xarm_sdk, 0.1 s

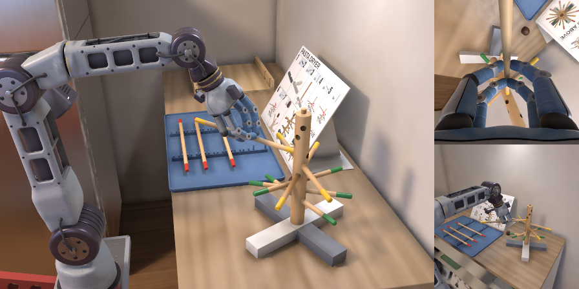R 746 -34 235, 51 -5 -86, 65 67 34, 6, tips 18 -10 147, 18 12 147, -18 5 145, -18 -5 145. Camera 568 -958 722, 10 87 -48, 99 -13 -4
arm.set_servo_cartesian([746.2, -33.5, 235.4, 158.2, 21.9, 127.3])
arm.set_gripper_position(37)
arm.move_thumb(18.4, -9.8, 146.7)
arm.move_index(18.4, 11.7, 147.2)
arm.move_middle(-18.4, 5.3, 145.0)
arm.move_ring(-18.4, -5.0, 145.3)

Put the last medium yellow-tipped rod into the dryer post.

arm.set_servo_cartesian([751.0, -38.6, 235.4, 158.2, 21.9, 127.3])
arm.set_gripper_position(0)
arm.move_thumb(18.3, 6.2, 138.7)
arm.move_index(18.4, -10.3, 136.2)
arm.move_middle(-18.4, -12.7, 136.0)
arm.move_ring(-18.4, 13.0, 135.3)
